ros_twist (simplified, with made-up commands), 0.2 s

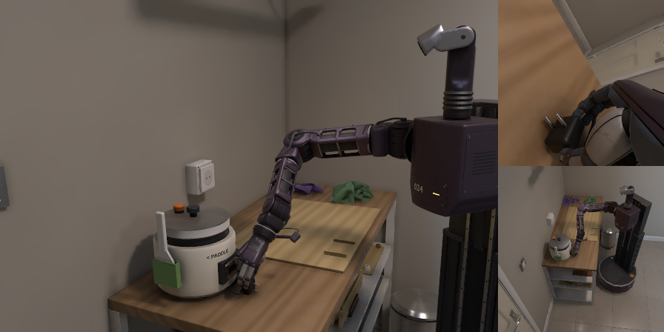R 538 -174 36, 21 -22 -95, 71 70 0, 36, tips 13 15 104, 20 64 106, 6 64 105, -8 33 53, -18 33 48. Base. Camera 849 825 588, -30 -93 -22, -95 31 -3

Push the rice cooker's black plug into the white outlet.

twist: {linear: {x: -0.046, y: 0.019, z: 0.004}, angular: {x: 0.11, y: 0.10, z: -0.46}}
gripper: {position: 0.021}
thumb: {thumb_x: 0.000, thumb_y: 0.000, thumb_z: 0.000}
index: {index_x: -0.004, index_y: -0.012, index_z: -0.004}
middle: {middle_x: 0.000, middle_y: -0.012, middle_z: 0.000}
ring: {ring_x: 0.000, ring_y: 0.000, ring_z: -0.006}
little: {little_x: 0.000, little_y: 0.003, little_z: -0.005}
cmd_vel: {linear: {x: 0.000, y: 0.000}, angular: {z: 0.00}}
